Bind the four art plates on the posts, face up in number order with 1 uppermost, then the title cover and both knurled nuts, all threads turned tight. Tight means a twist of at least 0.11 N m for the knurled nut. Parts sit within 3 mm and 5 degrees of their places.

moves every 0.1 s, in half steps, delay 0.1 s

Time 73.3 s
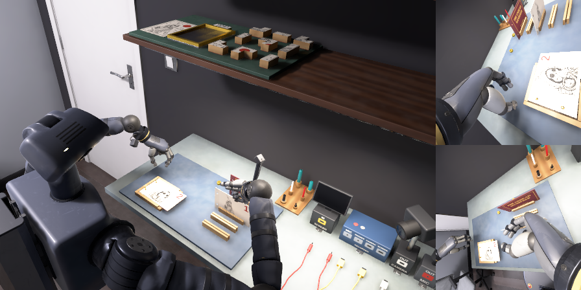C535 R515700479421534551560559553017t515531624i523563625m507563625r490540566l479539560e533694364 L445726541500600500401500489032t515477625i524430625m506430625r490460567l479461559e343683525

R562502471532494483500
R564502469533494482500
R564502469533494482500
R562504471532494483500
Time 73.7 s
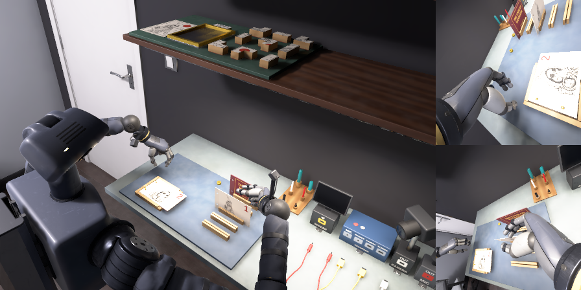C535 R529700473423531555564536568017t515531624i523563625m507563625r490540566l479539560e530698354 L445726541500600500401500489032t515477625i524430625m506430625r490460567l479461559e343683525

R561514472532494483500
R554528477532494483500
R538556486528494485500
R520582496519496488500
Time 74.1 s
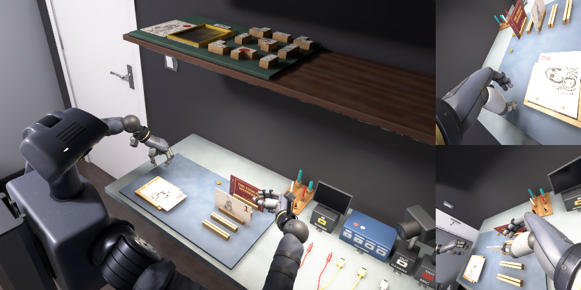C535 R543703467424527559563511577017t515531624i523563625m507563625r490540566l479539560e526705351 L445726541500600500401500489032t515477625i524430625m506430625r490460567l479461559e343683525

R499592507511498494500
R485588513e475540515
R484566512
R488542508
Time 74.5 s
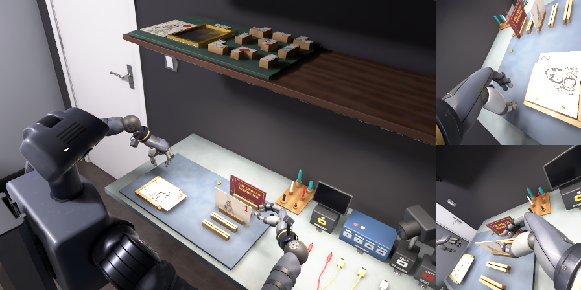C535 R544722468424525560562500578017t515531624i523563625m507563625r490540566l479539560e519716355 L445726541500600500401500489032t515477625i524430625m506430625r490460567l479461559e343683525

R494522503
hold
hold
hold
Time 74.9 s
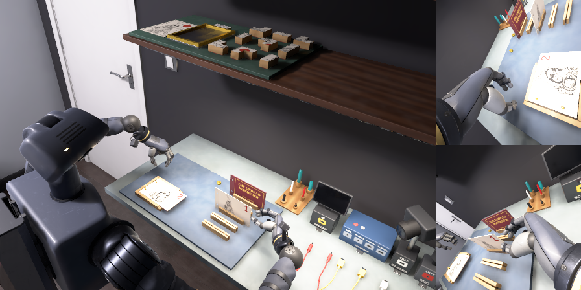C535 R542728469424525560562500578017t515531624i523563625m507563625r490540566l479539560e518719356 L445726541500600500401500489032t515477625i524430625m506430625r490460567l479461559e343683525

hold
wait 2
R489504509
R478508515
R471512520
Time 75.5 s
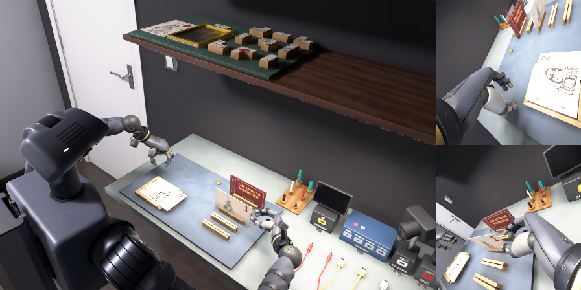C535 R541728470424525560562500578017t515531624i523563625m507563625r490540566l479539560e518719356 L445726541500600500401500489032t515477625i524430625m506430625r490460567l479461559e343683525

R471514520
R474512517
R481508512
R492504506
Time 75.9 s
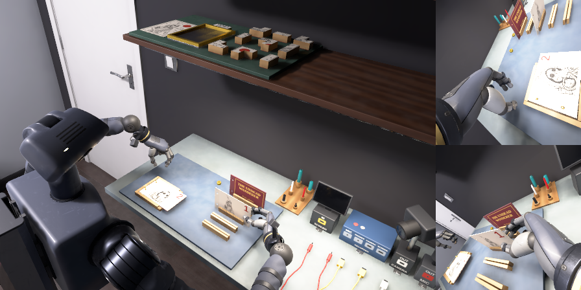C535 R535731474424525560562500578017t515531624i523563625m507563625r490540566l479539560e516721357 L445726541500600500401500489032t515477625i524430625m506430625r490460567l479461559e343683525

hold
R500500500
Rt500505500i500496500m500495500
hold
Ri500496500m500495500
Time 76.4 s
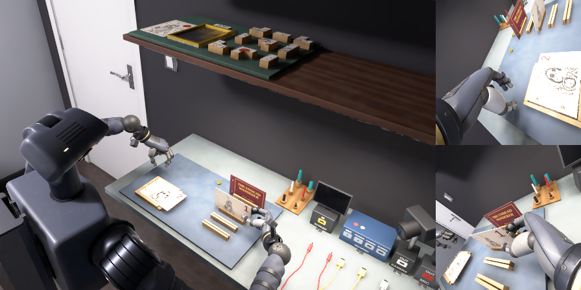C535 R534731474424525560562500578013t515533624i523561625m507561625r490540566l479539560e516722357 L445726541500600500401500489032t515477625i524430625m506430625r490460567l479461559e343683525

Rt500504500i500496500m500495500
Rt500504500i500496500m500495500
Rt500504500i500496500m500498500
Rt500504500i500496500m500501500
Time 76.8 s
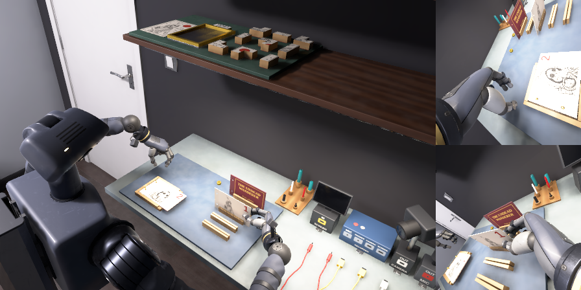C535 R534731474424525560562500578003t515538624i523556625m507556626r490540566l479539560e516722357 L445726541500600500401500489032t515477625i524430625m506430625r490460567l479461559e343683525

Rt500504500i500498500
Rt500501499m500498499
Rt500506497i499496498m499494498r500500499l500500499
Rt501513495i498493497m499491497r500500497l500500497
Rt502517493i498490496m499489495l501500497
Rr500500497
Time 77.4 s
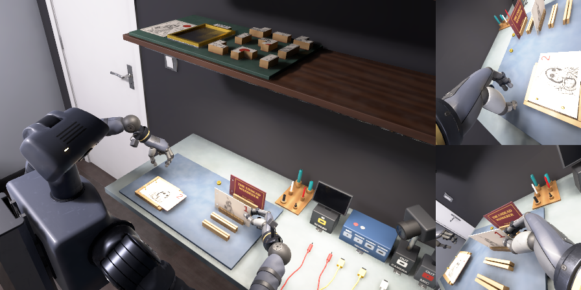C535 R534731475424525560562500578000t515542623i523554625m506555625r490540565l479539559e516722358 L445726541500600500401500489032t515477625i524430625m506430625r490460567l479461559e343683525

Rr500500497l501501497
hold
R499488499r500500497l500500498
R499472499r500500497l500500498
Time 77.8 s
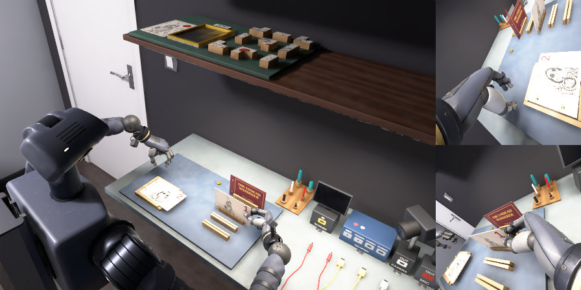C535 R534731474424525560562500578000t515543623i524554625m507555625r490540561l479540555e516722358 L445726541500600500401500489032t515477625i524430625m506430625r490460567l479461559e343683525

R500444500
R503420497
R499406499r499501498l500501498e533454487
R497398500
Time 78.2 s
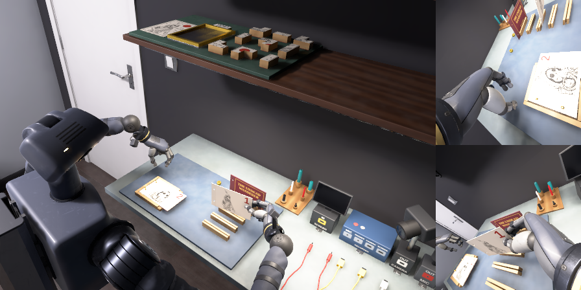C535 R534718474424526560562500578000t515543623i524554625m507554625r491540559l479540553e519718356 L445726541500600500401500489032t515477625i524430625m506430625r490460567l479461559e343683525

R489406506493500505500
R472424512482502511500r500501499l500501499
R458448516474502517500
R453472519471504520500
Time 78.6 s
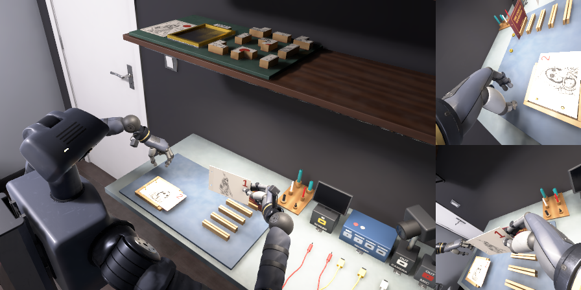C535 R530700476424527558563510577000t515543623i524554625m507554625r490541557l478541551e526706354 L445726541500600500401500489032t515477625i524430625m506430625r490460567l479461559e343683525

R451490520470504521500r500502499
R451498520470504521500
R453500519470504518500
R453500519470504518500
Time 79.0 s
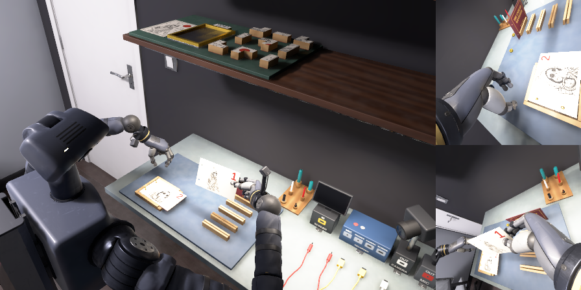C535 R519698480421528554561536570000t515543623i524554625m507554625r490543556l478541551e531698358 L445726541500600500401500489032t515477625i524430625m506430625r490460567l479461559e343683525

R451500520468504520500
R451502520468504520500
R453502519470504518500
R451500518471504520500
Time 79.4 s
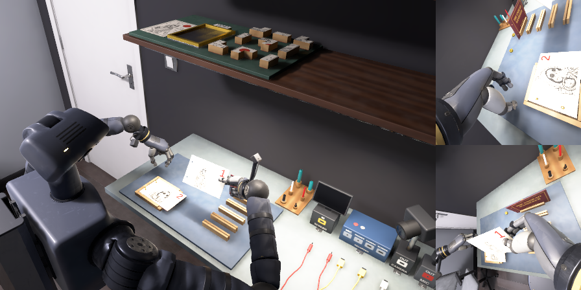C535 R509698484419529550556560557000t515543623i524554625m507554625r490543556l478541551e533695367 L445726541500600500401500489032t515477625i524430625m506430625r490460567l479461559e343683525

R450500519471504520500
R451500520470502518500e505480554
R451500520470502518500e502482554
R453502519470504521500
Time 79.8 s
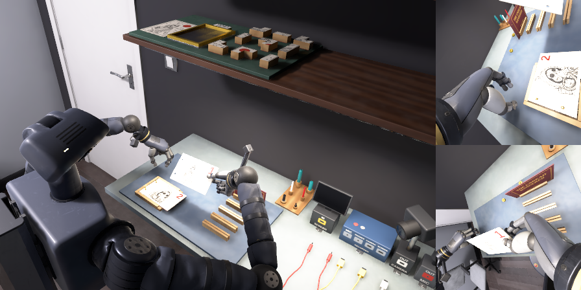C535 R498698488416528546548578540000t515543623i524554625m507554625r490543556l478541551e535692378 L445726541500600500401500489032t515477625i524430625m506430625r490460567l479461559e343684525

R453502519470504521500
R451500520470504518500
R450502519470502518500
R450504519470502518500
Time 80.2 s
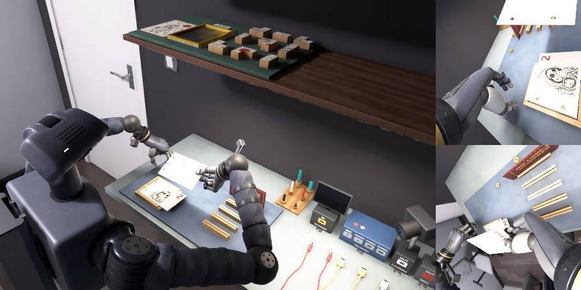C535 R487699493413525542536591519000t515543623i524554625m507554625r490543556l478541551e533690390 L445726541500600500401500489032t515477625i524430625m506430625r490460567l479461559e343683525

R448512521470504518500
R447520522468504517500
R446538523471504514500
R444560525473504508500
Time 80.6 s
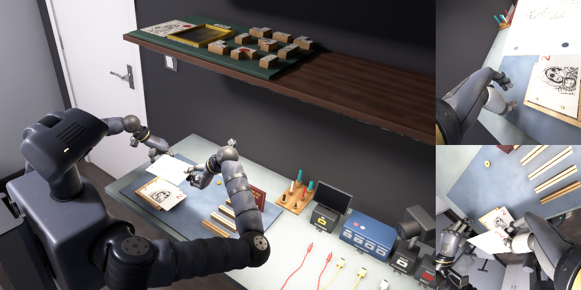C535 R476702497411523539524597496000t515543623i524554625m507554625r490543556l478541551e530689402 L445726541500600500401500489032t515477625i524430625m506430625r490460567l479461559e343683525

R451576523479504502500
R464580518487504496500
R476570511494502495500
R486552506496502496500
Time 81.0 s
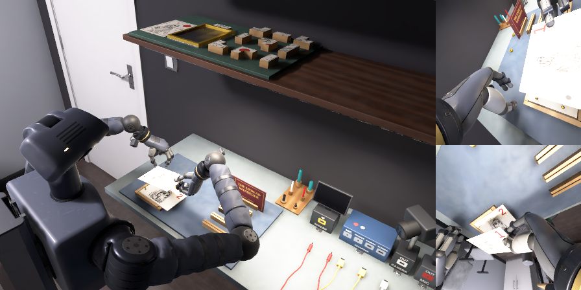C535 R466718502412528538523596482000t515543623i524554625m507554625r490543556l478541551e524694411 L445726541500600500401500489032t515477625i524430625m506430625r490460567l479461559e343683525

R492528503
R496510502
hold
hold
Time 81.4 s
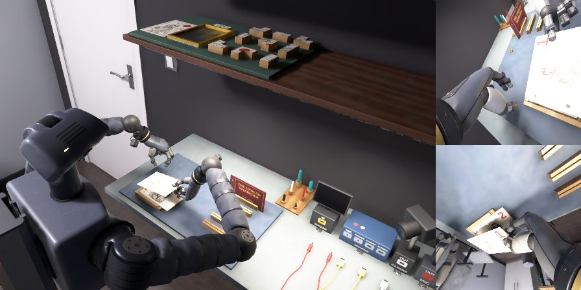C535 R465724502412530538524595481000t515543623i524554625m507554625r490543556l478541551e522697412 L445726541500600500401500489032t515477625i524430625m506430625r490460567l479461559e343683525

hold
hold
R500500500
hold
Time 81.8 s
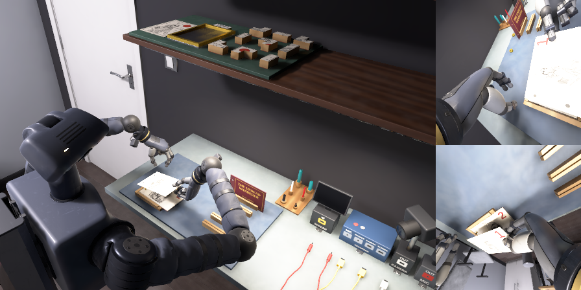C535 R465724502412530538524595481000t515543623i524554625m507554625r490543556l478541551e522697412 L445726541500600500401500489032t515477625i524430625m506430625r490460567l479461559e343683525

hold
R499512504498500493500e500488508
R499524510495502487500
R499526510
R499520504498500496500
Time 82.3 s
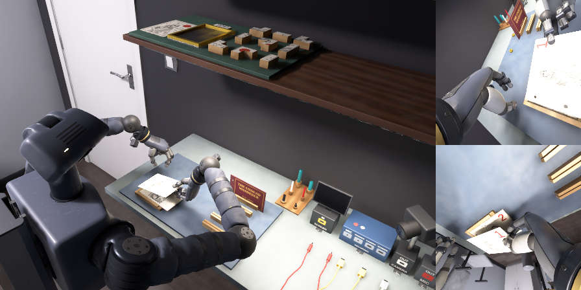C535 R465727504414534538528594479000t515543623i524554625m507554625r490543556l478541551e522695414 L445726541500600500401500489032t515477625i524430625m506430625r490460567l479461559e343683525

R500510500499500499500
hold
hold
hold
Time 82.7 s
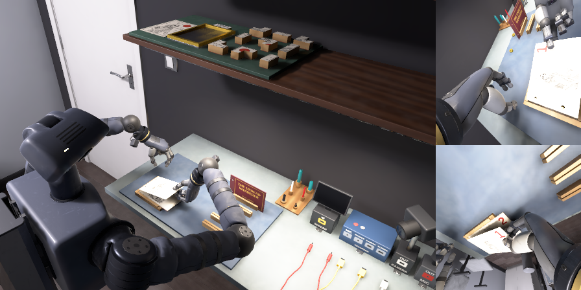C535 R465729504415536538529593478000t515543623i524554625m507554625r490543556l478541551e521696415 L445726541500600500401500489032t515477625i524430625m506430625r490460567l479461559e343683525

hold
hold
hold
R500504500
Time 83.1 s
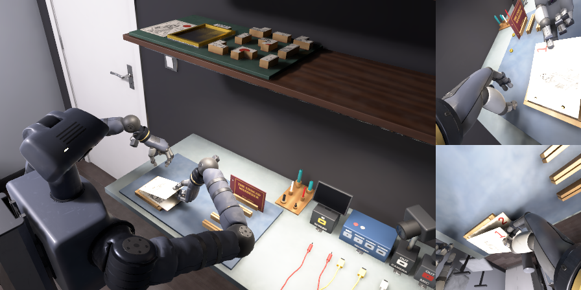C535 R465729504415536538529593478000t515543623i524554625m507554625r490543556l478541551e521696415 L445726541500600500401500489032t515477625i524430625m506430625r490460567l479461559e343683525

R500510500
R499512499
R499510499
R500506500
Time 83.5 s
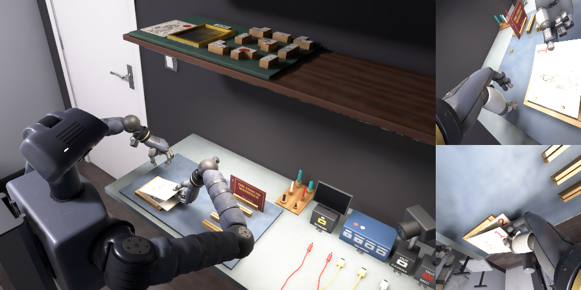C535 R465731504415536538529593478000t515543623i524554625m507554625r490543556l478541551e521697415 L445726541500600500401500489032t515477625i524430625m506430625r490460567l479461559e343683525

hold
hold
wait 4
R500502500494500492500t500508497i499495498m499495497
R500504500488500484500t500501500i500499500m500499500
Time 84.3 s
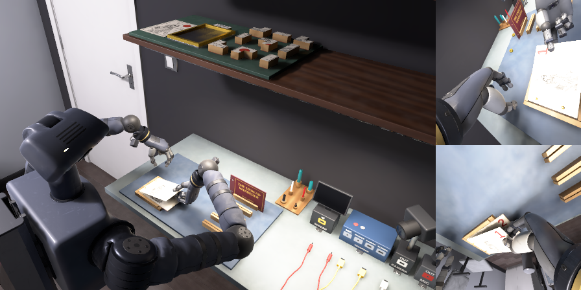C535 R465732504415536538529593478000t515543623i524554625m507554625r490543556l478541551e520697415 L445726541500600500401500489032t515477625i524430625m506430625r490460567l479461559e343683525

R500506500484500479500t500498500i500502500m500501500
R503506497482500478500t500497500i500503500m500503500
R510508493482500475500t500496500i500504500m500504500
R514508488482500475500i500504500
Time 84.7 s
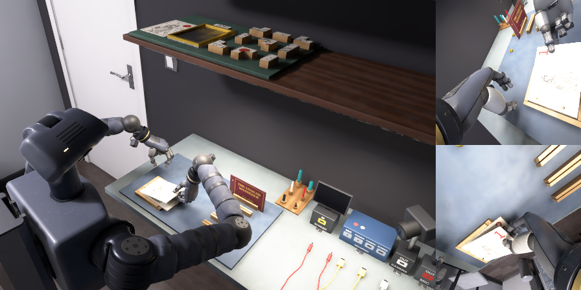C535 R465734504421551533542585468001t515540624i524556625m507557626r490543556l478541551e519692420 L445726541500600500401500489032t515477625i524430625m506430625r490460567l479461559e343683525

R519508485487500482500m500502500
R522504482493500490500t500497500i500503500m500503499r500499501l500500501
R519484485500500500500t500494500i500504500m500504499r500498504l500499503
R510456493506500508500m500503500
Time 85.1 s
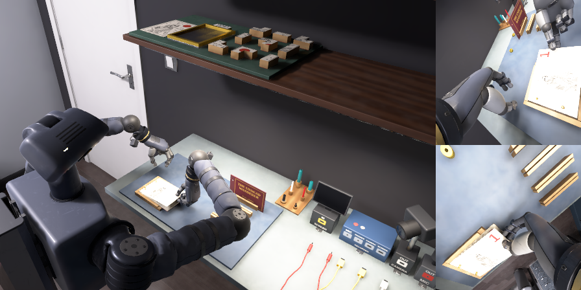C535 R469736501429565527553575460008t515537624i524560625m506560625r490543556l478541551e518688423 L445726541500600500401500489032t515477625i524430625m506430625r490460567l479461559e343683525

R501428499511498518500t500495501r500499507l501498506
R499408501517498523500r500499505l500500504e522482476
R499400501519498526500r500499504l500500503e523480475
R504400501522496526500r500500502l500500502
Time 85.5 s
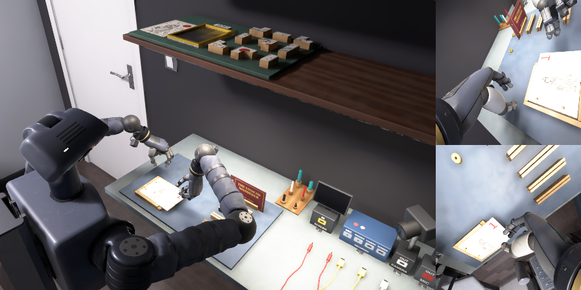C535 R470721500422554532544583467017t515531624i524563625m506563625r490541563l478540557e522685418 L445726541500600500401500489032t515477625i524430625m506430625r490460567l479461559e343683525

R524414498528494517500r500500502l501499502
R546434494533494506500
R562462489534492496500
R572484484534492490500
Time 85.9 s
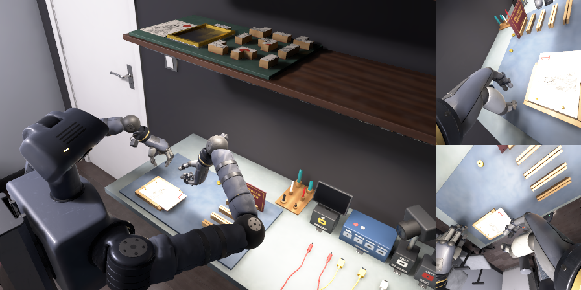C535 R475702500415537538534593486018t515530625i524563625m506563625r490540565l479539559e527683411 L445726541500600500401500489032t515477625i524430625m506430625r490460567l479461559e343684525

R576494486532494486500
R576500486532494483500
R576502486533494482500
R574502484533494482500
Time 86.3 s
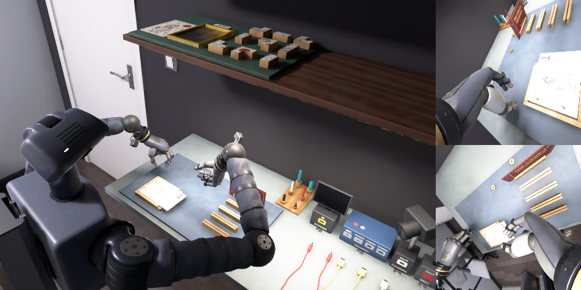C535 R491700497416536542543589511018t515530625i524563625m506563625r490540566l479539559e532685398 L445726541500600500401500489032t515477625i524430625m506430625r490460567l479461559e343684525

R576500483532494483500
R577500484532494483500
R576502486532494483500
R576502486532494483500e502512450
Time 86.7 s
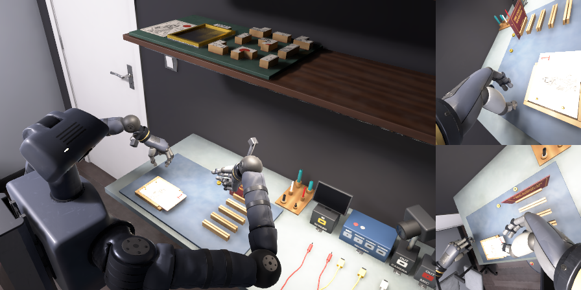C535 R508700494419536547554577534018t515530625i524563625m506563625r490540566l479539559e535689385 L445726541500600500401500489032t515477625i524430625m506430625r490460567l479461559e343684525

R576502486532494483500e499514453
R574502484532494483500e497516459
R574502484532494483500
R576500486533494482500
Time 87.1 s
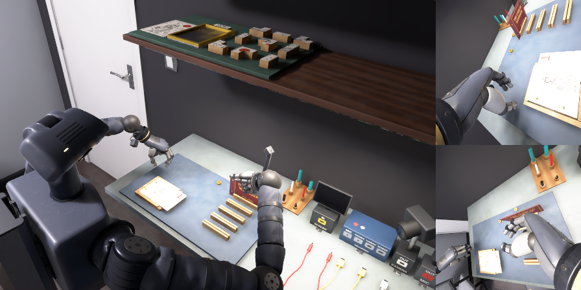C535 R524700491421534551560559553018t515530625i524563625m506563625r490540566l479539559e535692376 L445726541500600500401500489032t515477625i524430625m506430625r490460567l479461559e343683525

R576502486533494482500
R576502486532494483500
R574502484532494483500
R573504486533494482500
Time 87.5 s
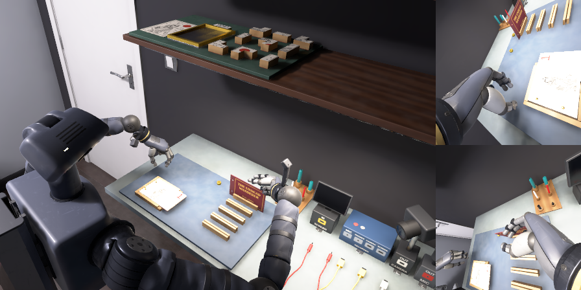C535 R541700488423531555564536568018t515530625i524563625m506563625r490540566l479539559e533697372 L445726541500600500401500489032t515477625i524430625m506430625r490460567l479461559e343683525

R573512488533494482500
R568526492532494483500
R548556498526494486500
R526584507519496488500
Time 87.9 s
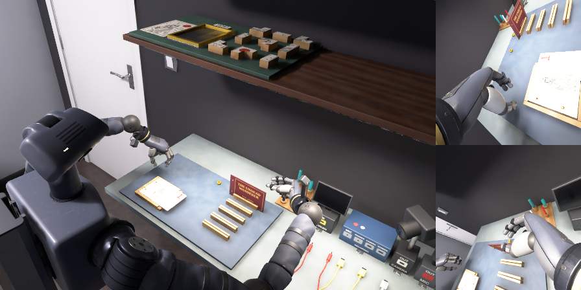C535 R557703485424527559563510577018t515530625i524563625m506563625r490540566l479539559e530703376 L445726541500600500401500489032t515477625i524430625m506430625r490460567l479461559e343683525

R502592513511498494500
R486588515
R484568512
R488542508e493512505
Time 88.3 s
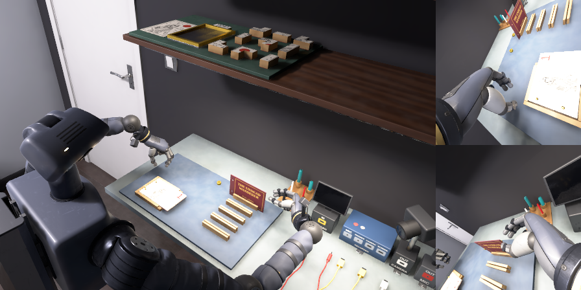C535 R559722487424525560562500579018t515530625i524563625m506563625r490540566l479539559e524712384 L445726541500600500401500489032t515477625i524430625m506430625r490460567l479461559e343683525

R494520503
hold
hold
hold
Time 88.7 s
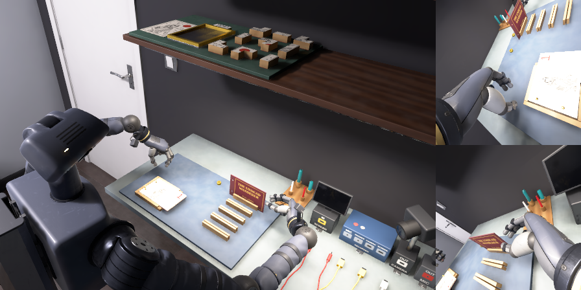C535 R558728488424525560562500579018t515530625i524563625m506563625r490540566l479539559e523713384 L445726541500600500401500489032t515477625i524430625m506430625r490460567l479461559e343684525

hold
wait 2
R490504507
R479510516
R473514521
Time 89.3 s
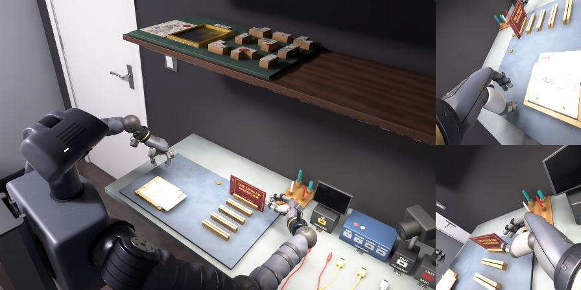C535 R557728489424526560562500578018t515530625i524563625m506563625r490540566l479539559e523713384 L445726541500600500401500489032t515477625i524430625m506430625r490460567l479461559e343684525

R473512521
R475510518
R481508512
R489504506
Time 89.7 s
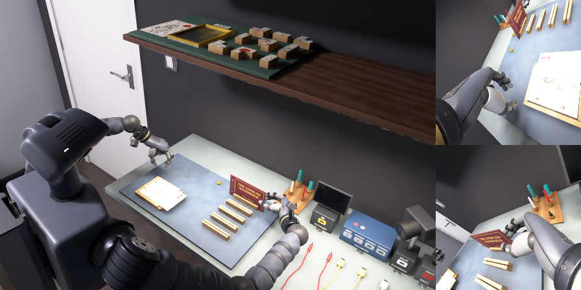C535 R551730493424525560562500579018t515530625i524563625m506563625r490540566l479539559e521716386 L445726541500600500401500489032t515477625i524430625m506430625r490460567l479461559e343684525

hold
hold
Rt500505500i500496500m500496500
Rt500506500i500495500m500495500
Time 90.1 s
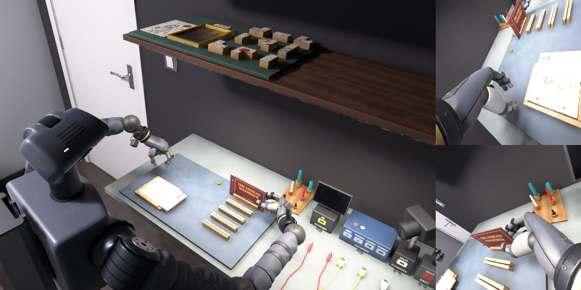C535 R550731494424526560562500579017t515531625i524563625m506563625r490540566l479539559e521717385 L445726541500600500401500489032t515477625i524430625m506430625r490460567l479461559e343684525

R500500500t500506500i500495500m500495500
Rt500505500i500495500m500495500
Rt500505500i500495500m500495500
R500500500t500505500i500495500m500494500
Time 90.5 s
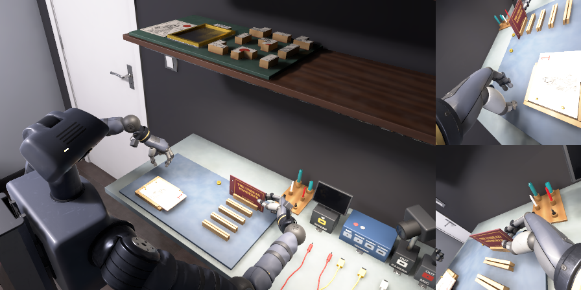C535 R550731494424525560562500579004t515538625i524557626m507557626r490540566l479539559e521717386 L445726541500600500401500489032t515477625i524430625m506430625r490460567l479461559e343684525

Rt500505500i500494500m500500499
Rt500506498i499497499m499497498
Rt501513495i498494497m499493496r500500498l500500498
Rt502519491i497491495m499489495r500500497
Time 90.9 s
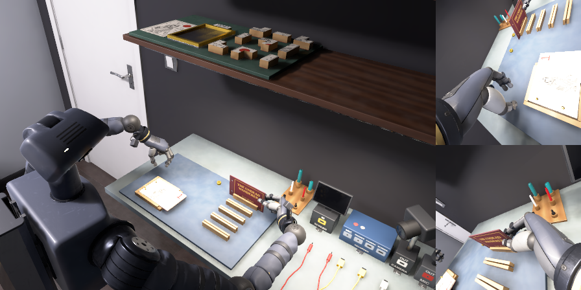C535 R550731494424525560562500578000t515540625i524554626m506556625r490540566l479539559e521717386 L445726541500600500401500489032t515477625i524430625m506430625r490460567l479461559e343684525

Rl501500497
Rt502519492i497490496m499489495r500500497
Rr500500497l501501498
R501496499l500500498
R500482500t503519492r500500497l500500498
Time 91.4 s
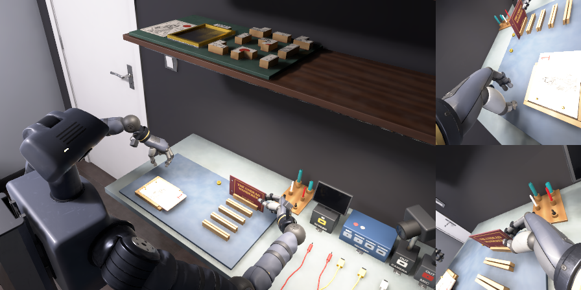C535 R550731494424525560562500579000t514541624i523554625m506555625r490540561l479540555e521717386 L445726541500600500401500489032t515477625i524430625m506430625r490460567l479461559e343684525

R499460499
R497432497m500490496r500501497l500501498
R493416499496502502500
R473422503486502509500e530460468
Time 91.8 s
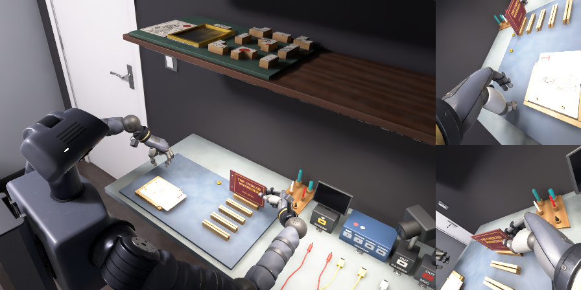C535 R549721494424526560562500578000t515541624i523554625m506554625r491540558l479540553e522715383 L445726541500600500401500489032t515477625i524430625m506430625r490460567l479461559e343684525

R453442503475502515500r499501499l500501499e531456466
R441468502472502518500e524462471
R438488503471504520500e518470481
R439498504470504521500t502520492r500501499l500501499
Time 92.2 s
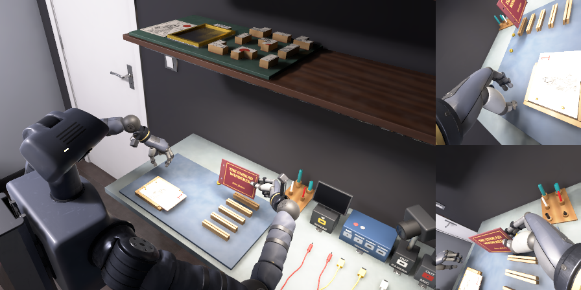C535 R539710495422528557562521575000t515541624i523554625m506554625r490541557l478541552e528706377 L445726541500600500401500489032t515477625i524430625m506430625r490460567l479461559e343684525

R439500504470504521500
R439500504468504520500
R439500504468504520500
R439500504468504520500
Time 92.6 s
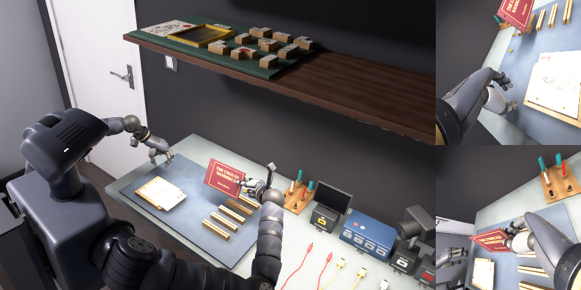C535 R526710496420529553560546565000t515541624i523554625m506554625r490542556l478542551e531701376 L445726541500600500401500489032t515477625i524430625m506430625r490460567l479461559e343683525

R439500504470504521500
R439500504471502520500
R438500505470502518500
R439500504468504520500
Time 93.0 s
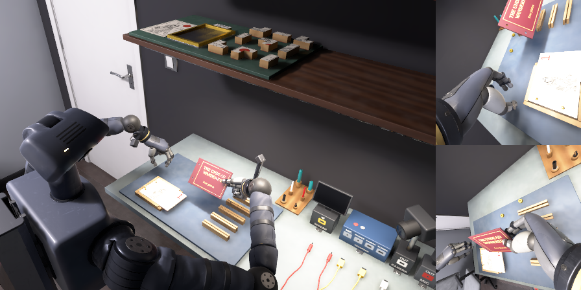C535 R512711496417528548553568551000t515541624i523554625m506554625r490542556l478542551e533697380 L445726541500600500401500489032t515477625i524430625m506430625r490460567l479461559e343683525

R439500504470504521500
R439502504471504520500
R438502505470502518500e497486538
R439500504470502518500e496486540
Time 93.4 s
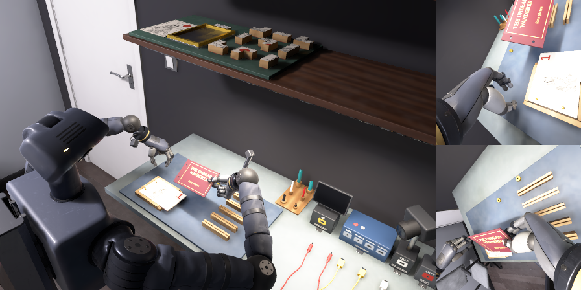C535 R499711497415527545543585531000t515541624i523554625m506554625r490542556l478542551e532695387 L445726541500600500401500489032t515477625i524430625m506430625r490460567l479461559e343683525

R439500504468504520500e493490540
R436502504470504521500e490496540
R435506506471502520500
R434516507470504518500t501519492i499490496r500501499
